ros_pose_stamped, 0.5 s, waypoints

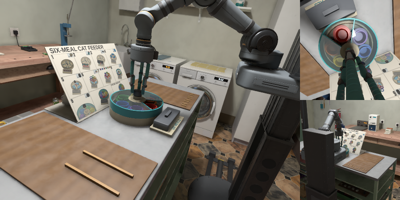R 556 301 125, 0 0 -100, -31 95 0, 40. Base. Camera 223 1006 409, 33 -86 -39, -91 -40 13
pose: {position: {x: 0.5558, y: 0.3014, z: 0.1247}, orientation: {x: -0.155, y: 0.988, z: 0.001, w: 0.000}}
gripper: {position: 0.0400}
base: {forward: 0.0000, left: 0.0000, turn_left: 0.000}

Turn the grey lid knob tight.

pose: {position: {x: 0.5557, y: 0.3014, z: 0.1240}, orientation: {x: -0.206, y: 0.978, z: -0.002, w: 0.003}}
gripper: {position: 0.0550}
